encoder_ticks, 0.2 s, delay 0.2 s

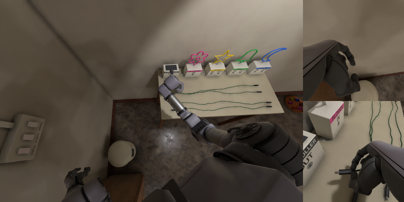R joints 4 10 91 -19 -96 135, 429 -435 55, 42 -3 -91, -60 -76 -25, 0, tips 14 38 108, 21 52 110, 5 45 63, -12 43 56, -28 40 51. L joints -26 6 134 -13 -79 80, 334 324 138, 31 -33 -89, -40 -90 19, 10, tips 15 -29 109, 22 -64 109, 5 -44 74, -11 -40 67, -27 -38 60. Torso joints 540. Base. Head -38 69. Camera 204 -34 827, 29 -22 -93, -62 -79 0
2091,2160,3086,1831,953,3585,0,14,38,108,21,52,110,5,45,63,-12,43,56,-28,40,51,1751,2116,3571,1899,1151,2958,10,15,-29,109,22,-64,109,5,-44,74,-11,-40,67,-27,-38,60,540,0,0,2048,1615,2830

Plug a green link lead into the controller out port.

2222,2154,2920,1895,855,3786,0,16,42,106,21,47,107,5,45,63,-12,42,56,-28,40,51,1751,2117,3572,1900,1151,2958,10,15,-29,109,22,-64,109,5,-43,75,-11,-41,66,-27,-37,60,540,0,0,2048,1615,2830
